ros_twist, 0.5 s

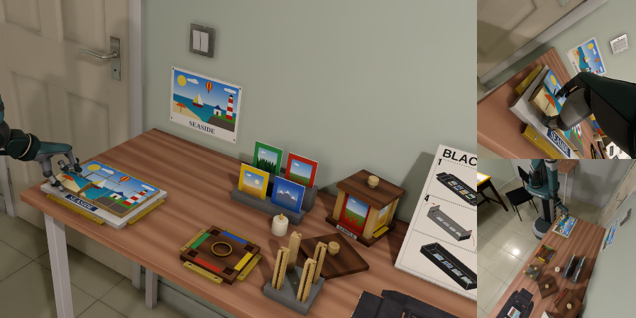R 192 423 35, 30 21 -93, -1 98 21, 27, tips 15 17 124, 16 74 125, 6 44 63. Base. Camera 997 -215 664, -40 78 -48, 86 51 11

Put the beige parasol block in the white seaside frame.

twist: {linear: {x: 0.001, y: 0.000, z: 0.020}, angular: {x: 0.00, y: 0.00, z: 0.00}}
gripper: {position: 0.046}
thumb: {thumb_x: -0.001, thumb_y: -0.056, thumb_z: 0.002}
index: {index_x: -0.002, index_y: 0.057, index_z: 0.003}
middle: {middle_x: 0.000, middle_y: 0.000, middle_z: 0.008}
cmd_vel: {linear: {x: 0.000, y: 0.000}, angular: {z: 0.000}}
